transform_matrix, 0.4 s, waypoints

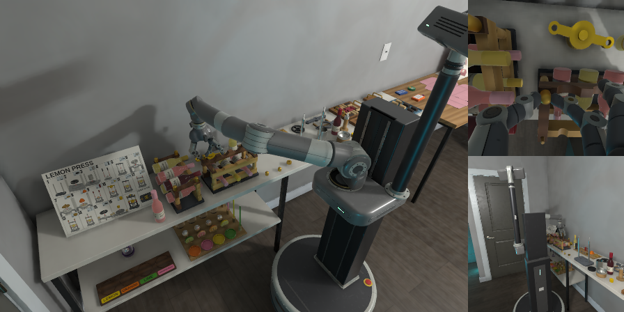R 448 -565 966, -3 0 -100, -100 -1 3, 13, tips 0 -19 174, 30 94 176, 0 17 177, -30 95 177. Base. Camera 911 565 1906, -39 -68 -62, -86 50 -1
matrix: 0.005 -0.999 -0.034 0.448 -1.000 -0.005 0.001 -0.565 -0.002 0.033 -0.999 0.966; gripper: 0.013; thumb: 0.000 -0.019 0.174; index: 0.030 0.094 0.176; middle: 0.000 0.017 0.177; ring: -0.030 0.095 0.177
base: 0.000 0.000 0.000

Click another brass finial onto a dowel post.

matrix: 0.008 -0.999 -0.033 0.448 -1.000 -0.008 0.001 -0.565 -0.001 0.033 -0.999 0.965; gripper: 0.020; thumb: 0.000 -0.024 0.175; index: 0.030 0.095 0.176; middle: 0.000 0.021 0.177; ring: -0.030 0.095 0.176
